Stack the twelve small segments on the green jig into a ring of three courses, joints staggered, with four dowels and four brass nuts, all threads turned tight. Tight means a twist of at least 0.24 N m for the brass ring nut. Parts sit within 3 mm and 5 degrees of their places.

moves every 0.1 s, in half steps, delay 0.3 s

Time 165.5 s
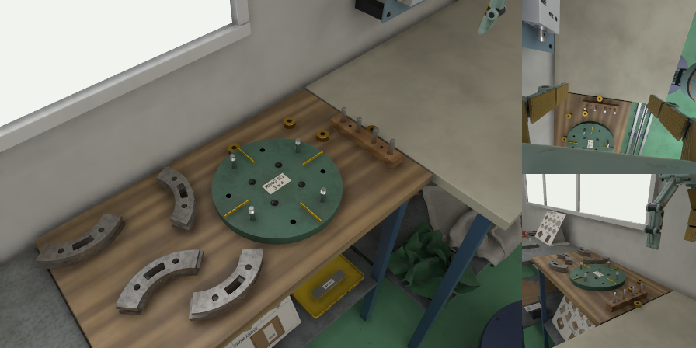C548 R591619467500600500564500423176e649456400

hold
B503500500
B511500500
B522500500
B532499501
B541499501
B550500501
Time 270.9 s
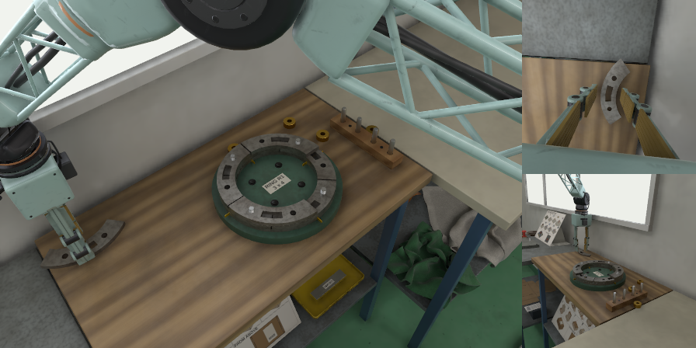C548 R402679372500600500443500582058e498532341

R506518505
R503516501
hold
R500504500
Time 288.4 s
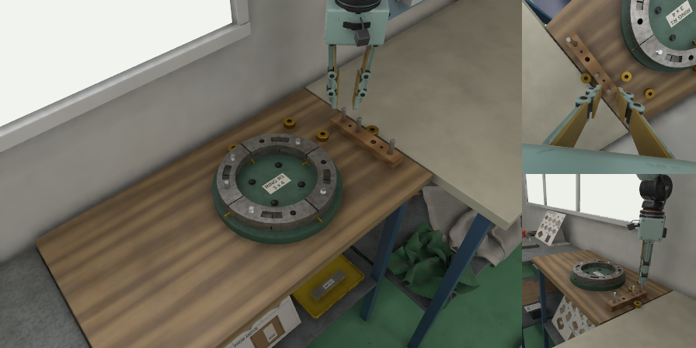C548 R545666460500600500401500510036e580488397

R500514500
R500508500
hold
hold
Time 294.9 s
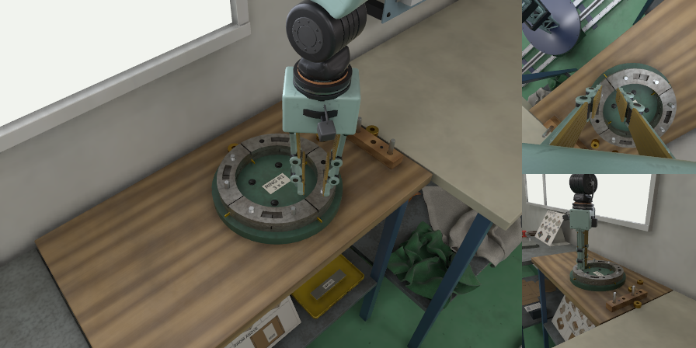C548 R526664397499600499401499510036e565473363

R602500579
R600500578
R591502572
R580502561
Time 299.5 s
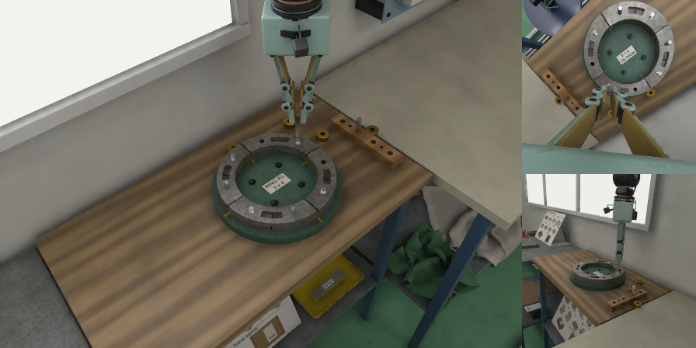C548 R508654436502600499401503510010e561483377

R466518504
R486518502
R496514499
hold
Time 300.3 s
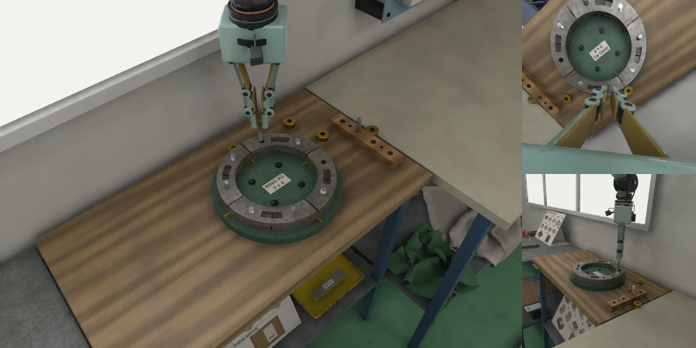C548 R494658437500600500401500510010e554490378

R500522500
R500524500
R500528500
R500532500
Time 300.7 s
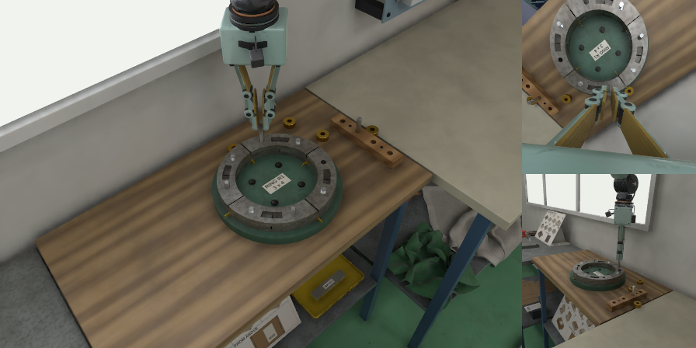C548 R494661437500600500401500510010e553491379

R500534500
R500530500
R500522500
R500514500
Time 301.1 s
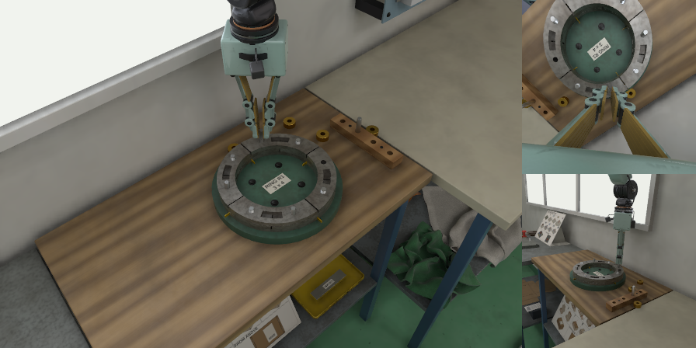C548 R494668437500600500401500510010e550495382

hold
hold
R500502500500500500526
hold
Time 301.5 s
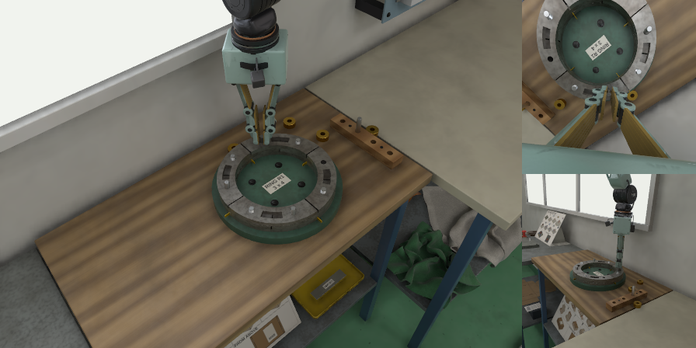C548 R494671437500600500401500510010e549497383

hold
hold
hold
hold
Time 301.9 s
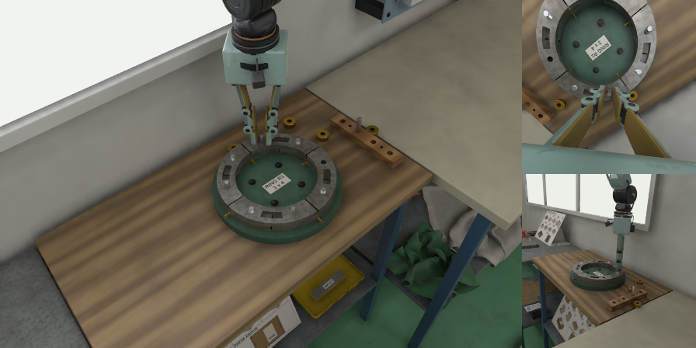C548 R494671437500600500401500510035e549497383

R500494500
R502482499
R513470502
R534464508
R564472516
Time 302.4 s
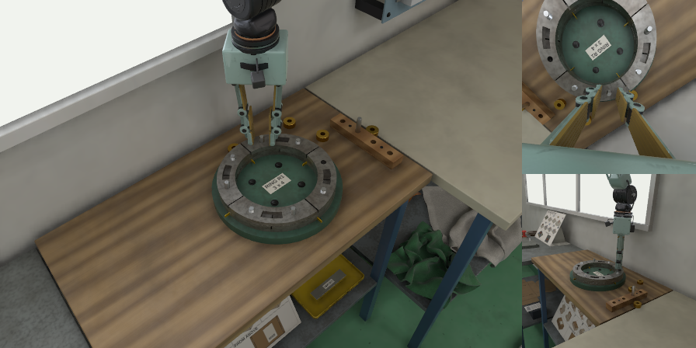C548 R494670437500600500401500510036e550496382

R593486522
R610498524
R620500528
R623500527
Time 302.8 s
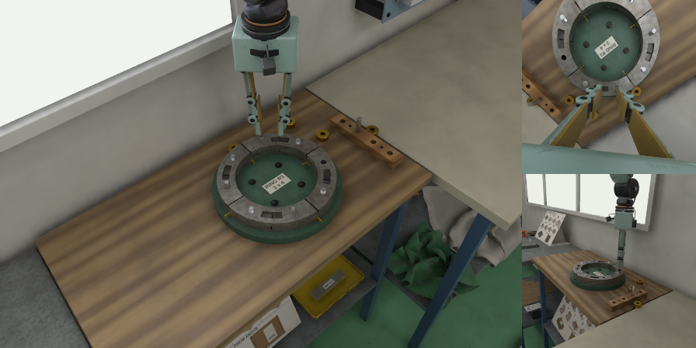C548 R504664439499600500401499510036e559489383

R622500527
R613500526
R596502520
R572502517
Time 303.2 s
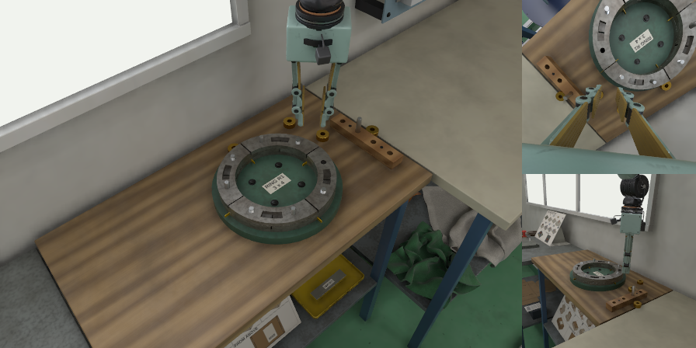C548 R530664445498600500401498510036e574484388

R550504512
R531506507
R515508502
R504506501
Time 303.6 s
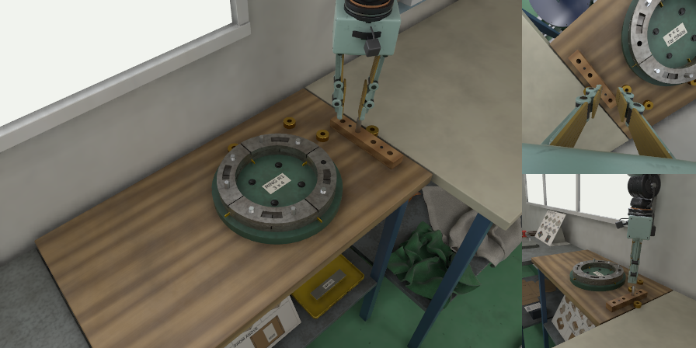C548 R549664449498600500401498510036e584482392

hold
hold
hold
R500508500
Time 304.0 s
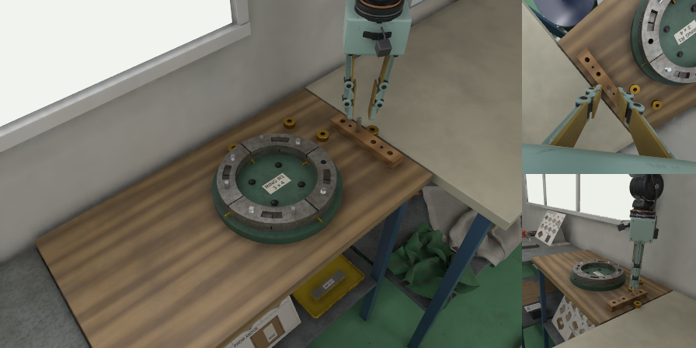C548 R552665450499600500401499510036e584482393

R500518500
R501524502
R500522500
R500516500
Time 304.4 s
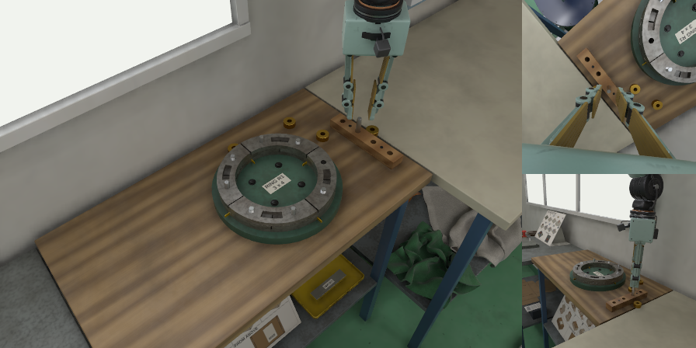C548 R552666450500600500401500510036e584484394

R500508500
R500502500
hold
hold
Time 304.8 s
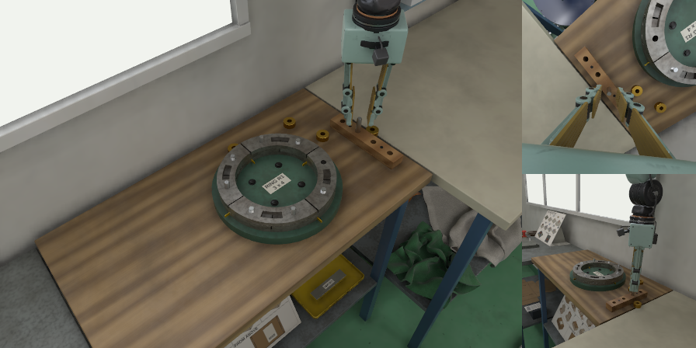C548 R552671450500600500401500510036e583486396

R500500500500500500464
hold
hold
hold
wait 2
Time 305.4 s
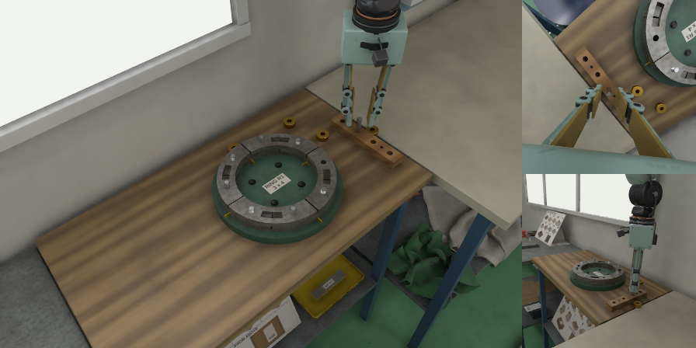C548 R552671450500600500401500510031e583486396

hold
hold
hold
hold
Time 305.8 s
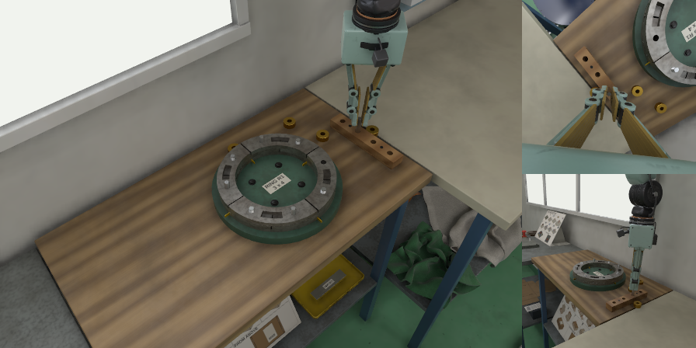C548 R552671450500600500401500510010e583486396

R500486500
R500470500
R496448493
R486438481
R468446458
R450466434
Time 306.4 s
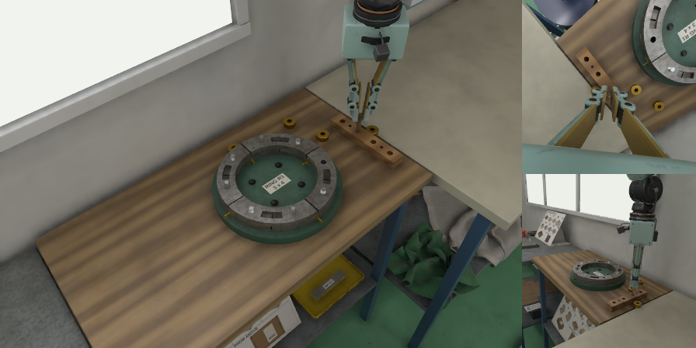C548 R552665449500600500401499510010e584482392

R434488416
R429496407
R434500416
R446502429
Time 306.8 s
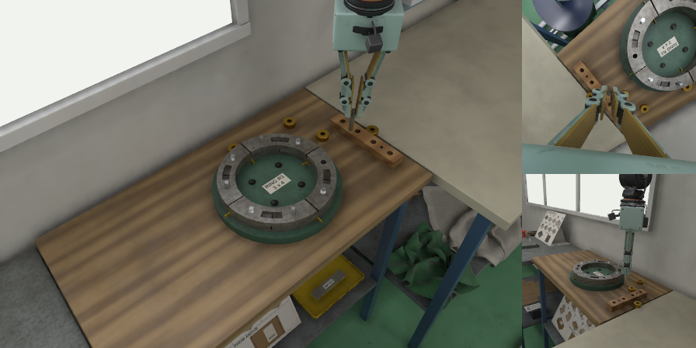C548 R542656436500600501401500510010e580475380

R463504449
R475506468
R486506483
R494506494
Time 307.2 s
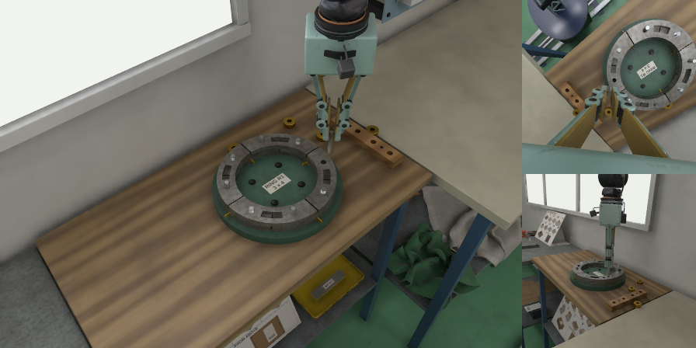C548 R530657421501600501401501510010e572473371

R499504498
hold
hold
R501508502
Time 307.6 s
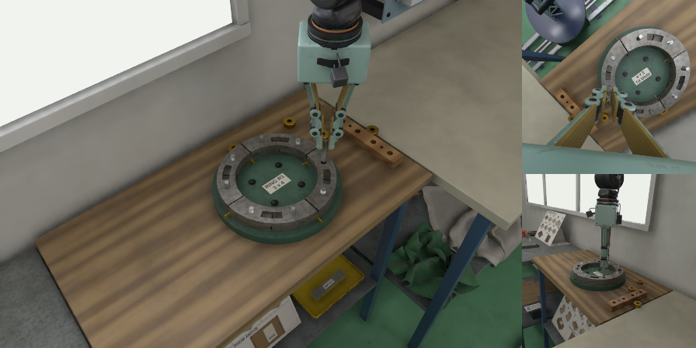C548 R528658418500600500401500510010e571474371

R501514502
R498522501
R500524500
R500528500
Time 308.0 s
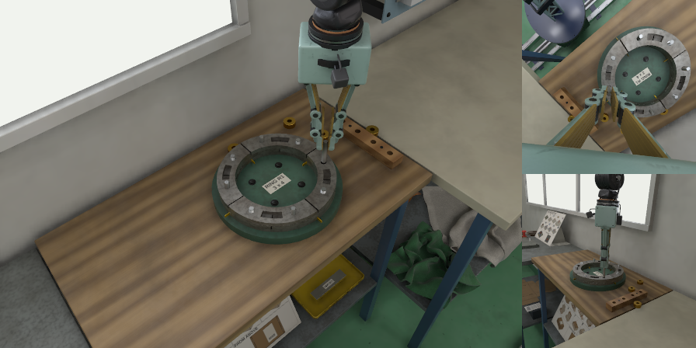C548 R528659419500600500401500510010e570475372

R500530500
R500532500
R500530500
R500520500
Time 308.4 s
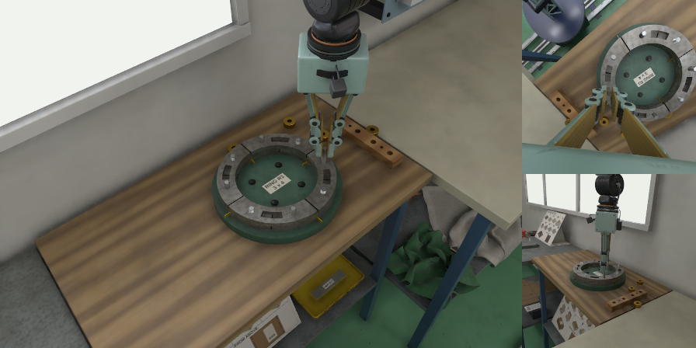C548 R528665419500600500401500510010e567478375

R500512500
R500506500
hold
hold
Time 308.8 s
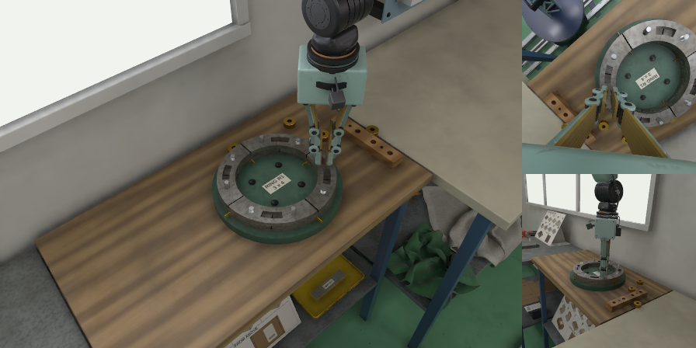C548 R528670419500600500401500510010e565481377

R500502500500500500540
R500502500500500500540
R500502500500500500540
R500502500500500500540
R500502500500500500540
R500502500500500500540
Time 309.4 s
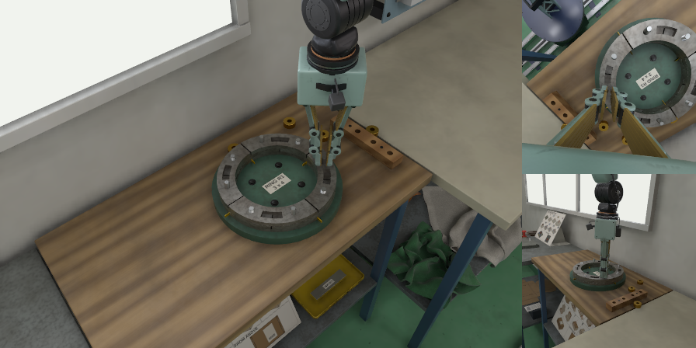C548 R528671419500600500401500510010e565481378

R500500500500500500533
hold
hold
hold
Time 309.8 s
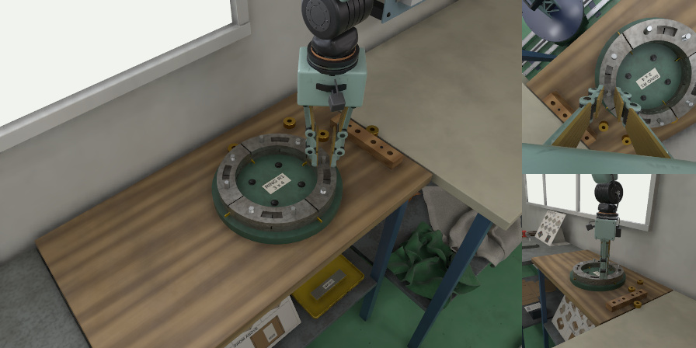C548 R528671419500600500401500510040e565482378

R500492500
R501480502500498500500
R500470508500488500500
R502468518500470500500
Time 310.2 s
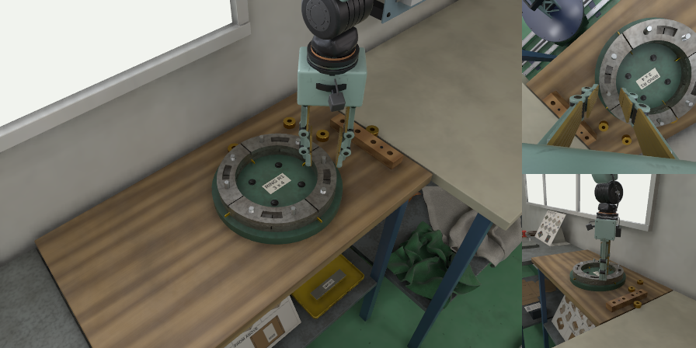C548 R528671419500600500401500510052e565481377

R503474530500450500500
R504486539500434500500
R505500542499426498500
R504502547500424500500
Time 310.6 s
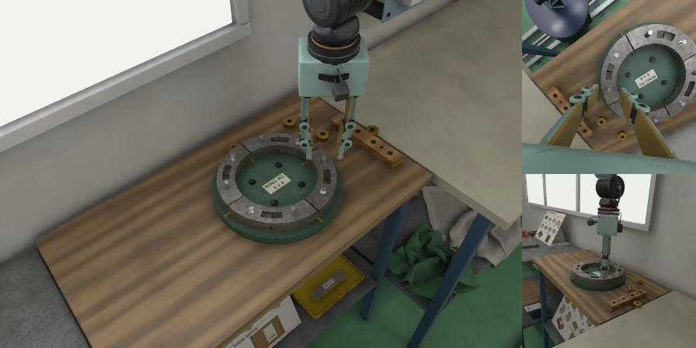C548 R529664421500600500400500494052e569478376

R504500547500424500500
R504500547502424499500
R503502545502424499500
R506500546503424501500
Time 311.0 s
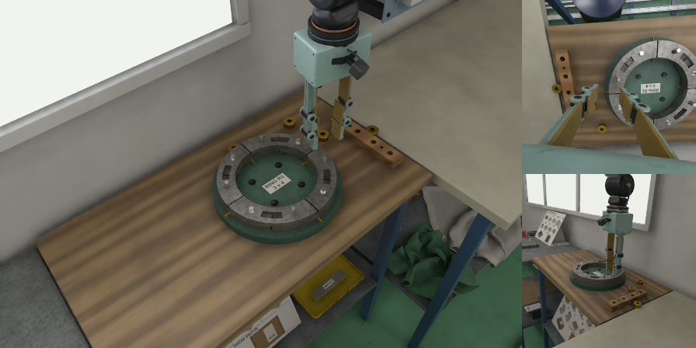C548 R530663431500600499418499442052e570481381

R506500546503424501500
R505502544503424501500
R504506545502426499500
R504520539502436499500
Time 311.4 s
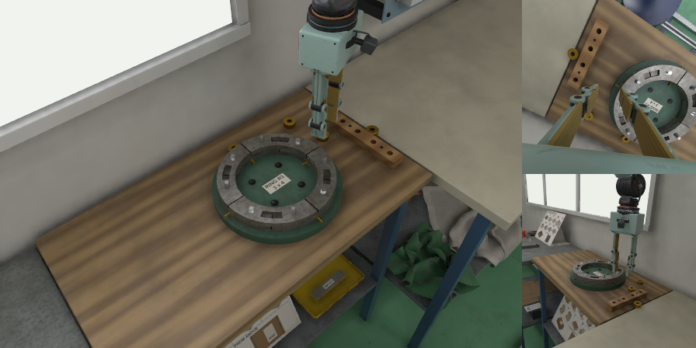C548 R531663441500600499464499407052e572484386

R501542529502450499500
R502550518503470501500
R500546508503488501500
R503532501
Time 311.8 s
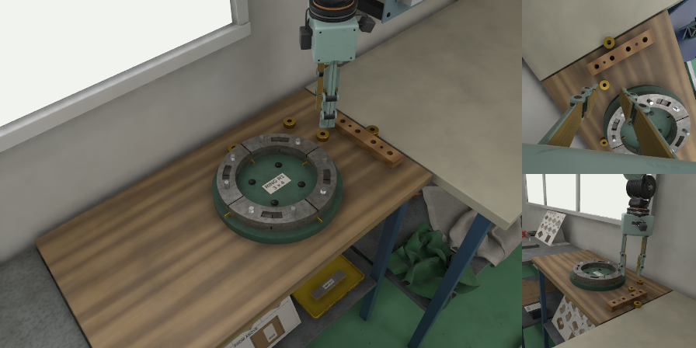C548 R531667450500600499515499401052e571489393

R500520500
R500508500
hold
hold
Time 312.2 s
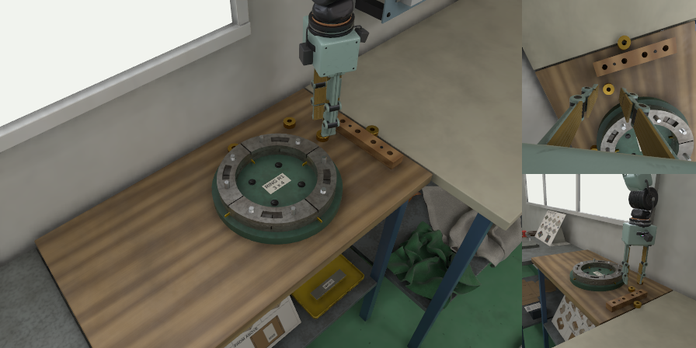C548 R532676451500600499525499403052e569494396

R500512500
R500524500
R500530500
R500528500
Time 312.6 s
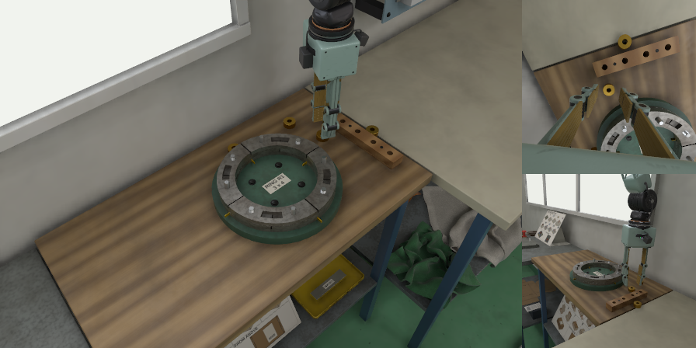C548 R532676452500600500524500403052e569495397

R500520500
R500512500
hold
R500502500
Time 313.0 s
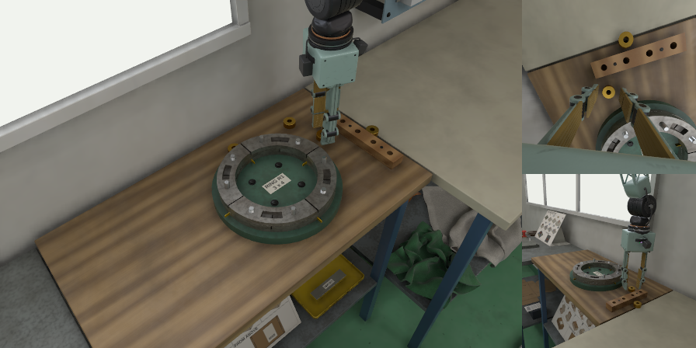C548 R532682452500600500524500403052e567498399

hold
hold
R500500500500500500460
R500500500500500500460
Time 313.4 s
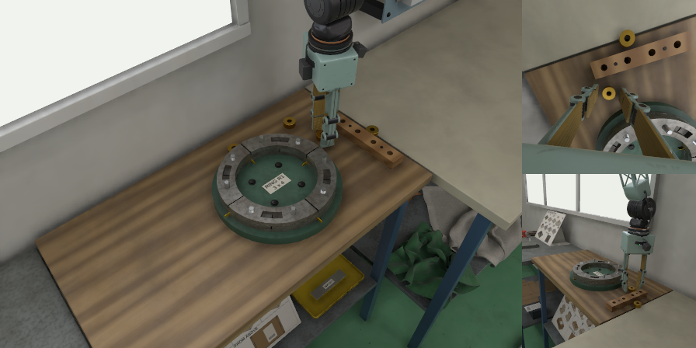C548 R532683452500600500524500403052e567499400

R500500500500500500460
R500500500500500500460
R500500500500500500468
hold
hold
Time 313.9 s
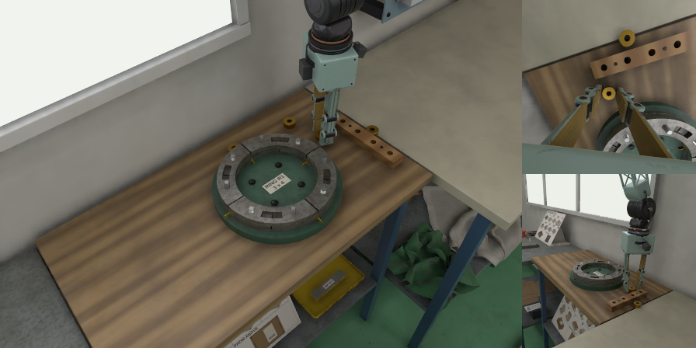C548 R532683452500600500524500403031e567499400

hold
R500486500
R500470500
R500442500500498500500
R497424499500494500500
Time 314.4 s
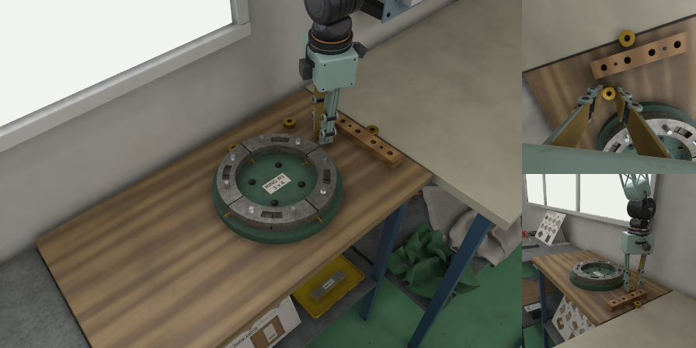C548 R532683452500600500524500403031e567498399

R493426492497478499500
R488444487497458499500
R480472481499436498500
R475490474499422498500
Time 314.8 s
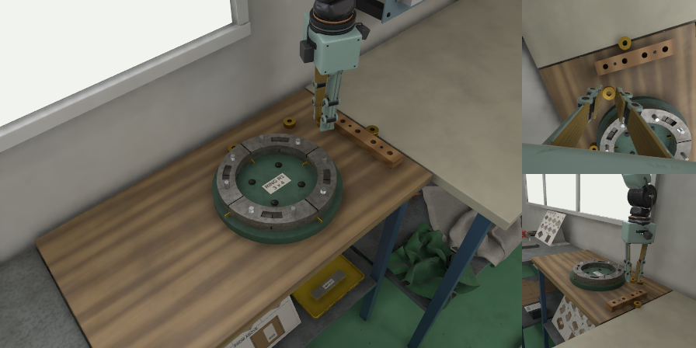C548 R531668451499600501532501405031e571489392

R473500473500418500500
R475500474498418501500
R475500474498418501500
R473500473498416501500
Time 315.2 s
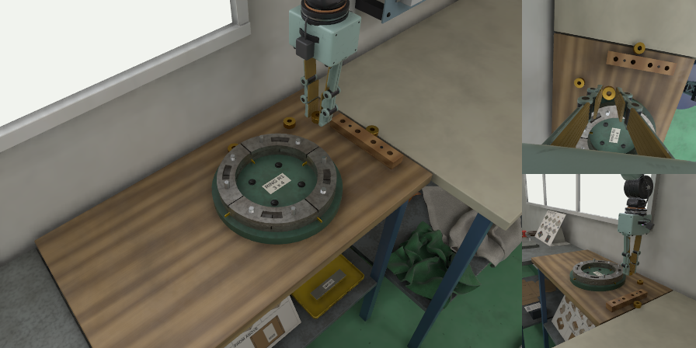C548 R526665446501600500577500436031e569486388

R475500472500416500500
R475500474501418502500
R476500476499424503500
R478500477498432501500
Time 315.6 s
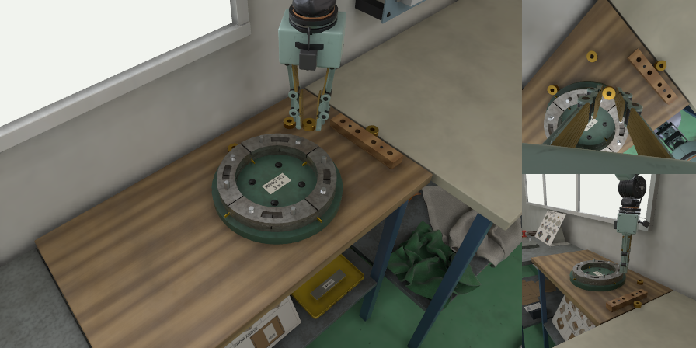C548 R520664440501600500600499494031e565486384

R483504484498450501500
R488510489498468501500
R494512495499482503500
R499510498
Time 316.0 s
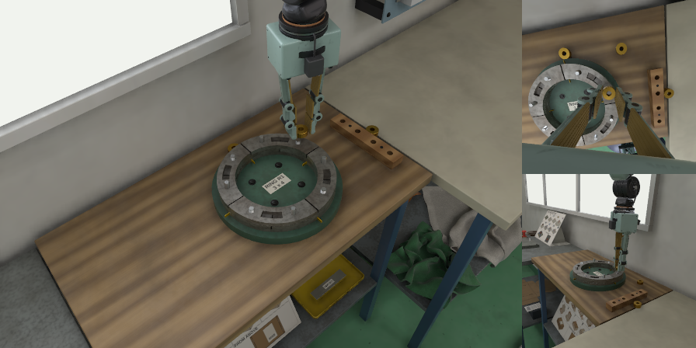C548 R516665435501600500590499543031e562486382

hold
R500500500500500500500
hold
hold
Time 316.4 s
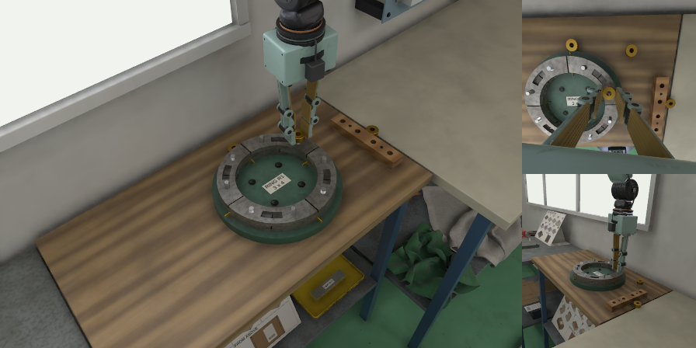C548 R515667435499600500587501550031e562487382

R501506502
R501512502
R500512500
R500508500
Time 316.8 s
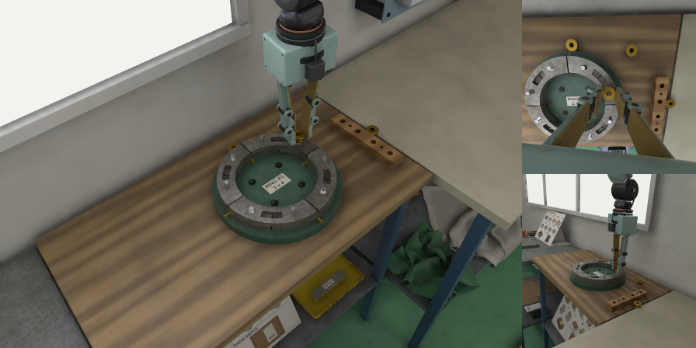C548 R515667435500600500587500550031e561487383

hold
hold
R500502500500522500500
R500502500500548500500
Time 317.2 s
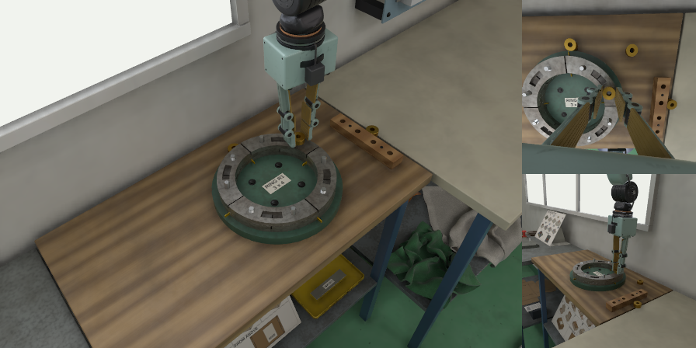C548 R515669435500600500587500550031e561488383

R500502500500566500500
R500502500500576500500
R500502500500580500500
R500502500500580500500
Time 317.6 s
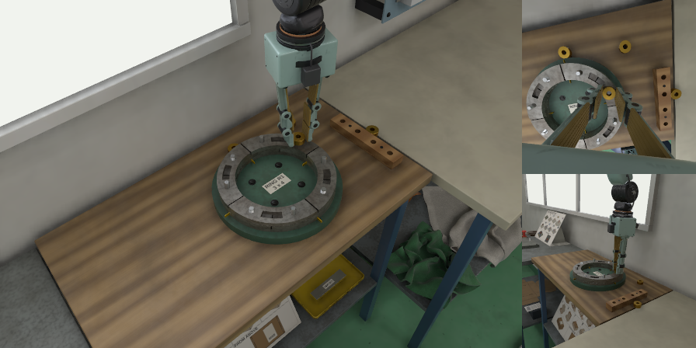C548 R515669435500600500598500522031e561488383

R500502500500580500500
R500502500500580500500
R500502500500582500500
R500502500500582500500
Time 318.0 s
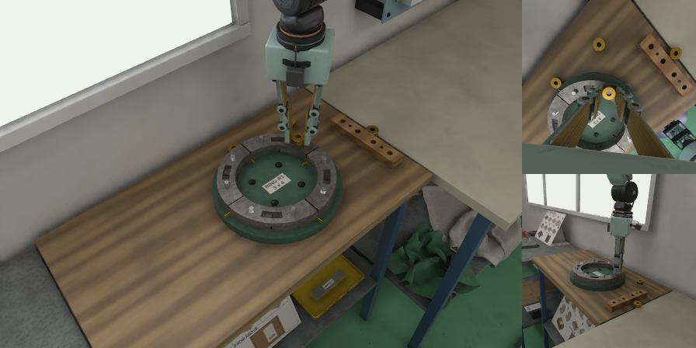C548 R515669435500600500592500462031e561488383

R500502500500580500500
R500502500500580500500
R500502500500580500500
R500502500500580500500
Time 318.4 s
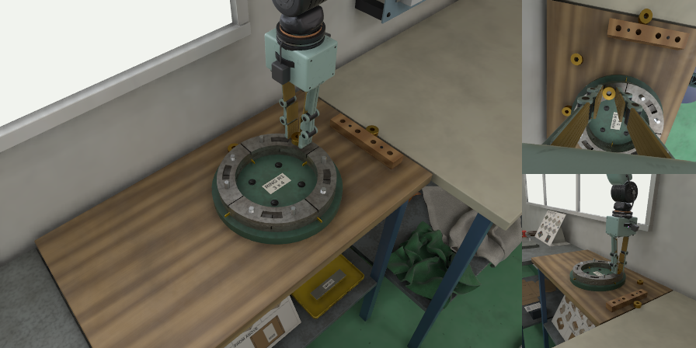C548 R515669435500600500553500415031e561488383

R500502500500580500500
R500502500500580500500
R500502500500580500500
R500502500500580500500
